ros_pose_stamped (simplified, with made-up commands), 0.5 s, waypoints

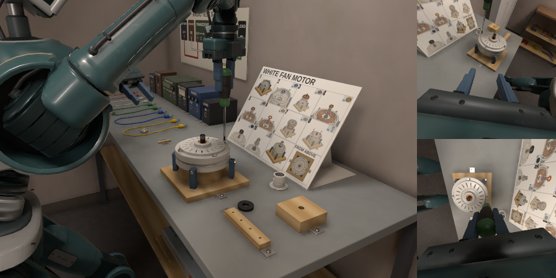R 478 -12 265, 1 0 -100, 97 22 1, 29. L 324 230 194, 33 -77 -55, -92 -40 1, 48. Base. Camera 50 -731 436, 44 82 -36, 88 -47 0
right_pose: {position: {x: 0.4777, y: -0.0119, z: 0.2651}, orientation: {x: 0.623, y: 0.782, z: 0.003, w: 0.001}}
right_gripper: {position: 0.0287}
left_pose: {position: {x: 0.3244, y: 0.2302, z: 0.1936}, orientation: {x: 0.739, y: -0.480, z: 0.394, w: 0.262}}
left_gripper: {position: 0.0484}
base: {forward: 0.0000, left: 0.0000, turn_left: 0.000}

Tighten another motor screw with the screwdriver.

right_pose: {position: {x: 0.4766, y: -0.0135, z: 0.2745}, orientation: {x: 0.443, y: 0.897, z: 0.001, w: 0.001}}
right_gripper: {position: 0.0012}
left_pose: {position: {x: 0.3247, y: 0.2302, z: 0.1935}, orientation: {x: 0.739, y: -0.480, z: 0.394, w: 0.262}}
base: {forward: 0.0000, left: 0.0002, turn_left: 0.000}
